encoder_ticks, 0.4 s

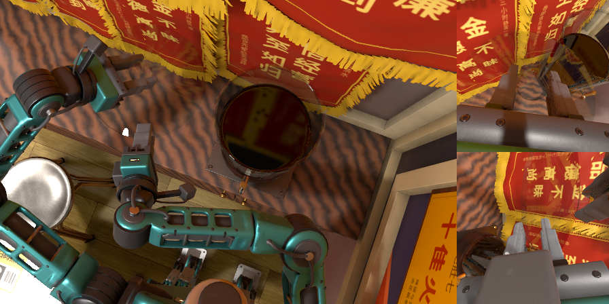R joints 116 -21 -70 80 58 -93 -14, 382 244 415, 76 32 -56, 52 22 83, 24. L joints 135 65 -97 92 -64 75 -4, 490 286 459, 59 -45 -67, -61 -79 -1, 41. Torso joints 272. Camera 293 28 1267, 14 6 -99, 36 -93 -1
3371,1812,1253,2963,2702,985,1892,24,3589,2792,948,3100,1318,2904,2000,41,272

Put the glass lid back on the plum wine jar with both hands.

3422,1943,1230,3105,2789,934,1978,22,3576,2680,964,3100,1347,2856,2042,32,271
